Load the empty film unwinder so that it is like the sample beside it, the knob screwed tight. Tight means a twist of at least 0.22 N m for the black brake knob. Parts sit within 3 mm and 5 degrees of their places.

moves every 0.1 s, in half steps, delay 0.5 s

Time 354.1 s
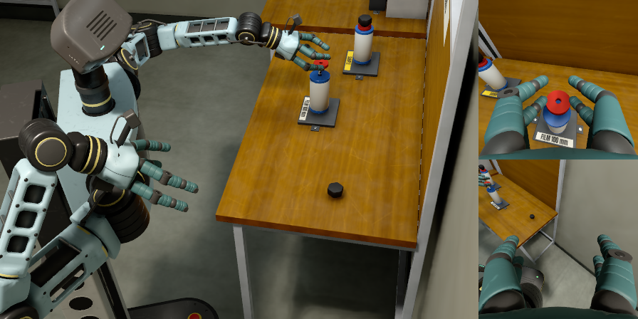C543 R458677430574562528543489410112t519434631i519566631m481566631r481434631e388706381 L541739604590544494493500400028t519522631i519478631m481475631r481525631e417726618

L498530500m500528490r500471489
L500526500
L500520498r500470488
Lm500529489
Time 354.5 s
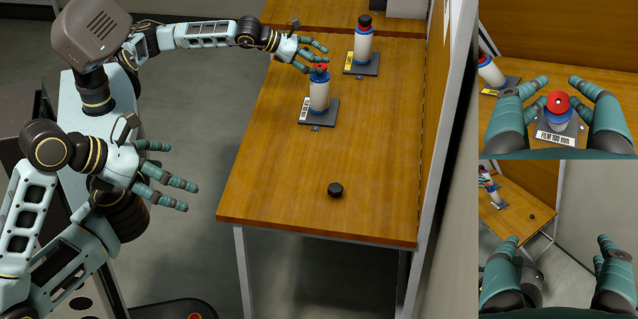C543 R458677430574562528543489410112t519434631i519566631m481566631r481434631e388706381 L540743604590543494493500400028t519522631i519478631m481475632r481525632e415726619

Lr500469488
L498502500m500530489
Lm500530488r500469487
Lm500531488r500468487
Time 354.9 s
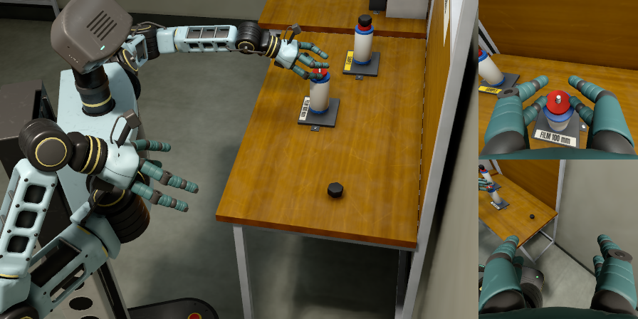C543 R458677430574562528543489410112t519434631i519566631m481566631r481434631e388706381 L540747604590543494493500400028t519522631i519478631m481475632r481525632e415727618

hold
Lm500532487r500467486
hold
Lt500510499i500490500m500523490r500476489
L500500500t500522500i500478500m500511496r500488495
L500498500t500525500i500474500m500501499r500498498
Lm500497500r500502500
Lm500493500r500506500
Lm500489500r500510500
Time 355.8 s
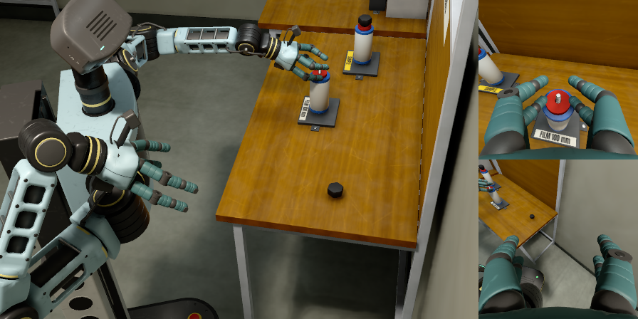C543 R458678430574562528543489410112t519434631i519566631m481566631r481434631e388706381 L540748604590543494493500400028t519522631i519478631m481475632r481525632e415728618

Lm500484501r500514501
Lm500483500r500517500
Lm500487500r500514500
L498498498r500510500
